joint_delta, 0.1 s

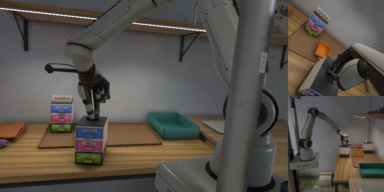R joints -46 19 106 -67 69 74, 540 291 183, -3 -18 -98, 92 -38 4, 13, tips 22 46 177, 34 80 178, 10 81 178, -14 55 84, -31 60 73. Torso joints 507. Base. Camera -335 474 421, 90 -41 -17, -40 -91 7

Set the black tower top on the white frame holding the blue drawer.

R500489496502512484512t500492500i500510500m500510500r500500503l500499503 B500500500
